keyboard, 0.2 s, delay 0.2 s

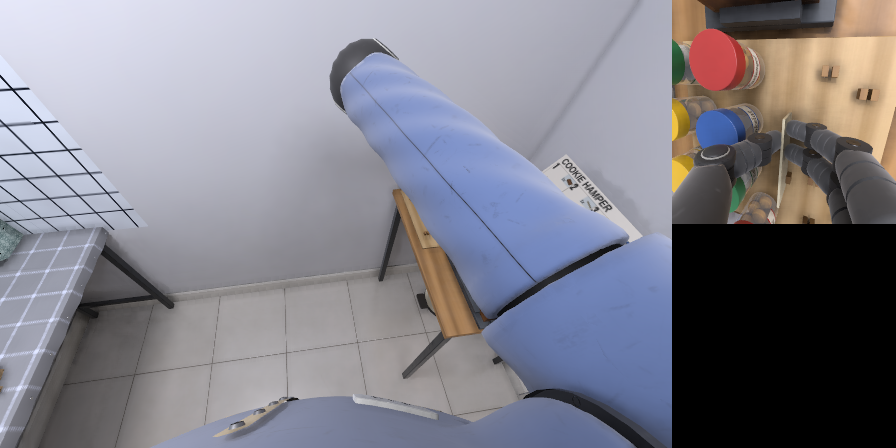R 413 834 700, 27 96 4, -95 27 -14, 1, tips 0 -12 177, 15 11 178, -15 11 178. Base. Camera 882, 0 79 61, 100 0 0

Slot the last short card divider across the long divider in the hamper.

> d1 r4 k1 j4 x1 index 0 -2 0
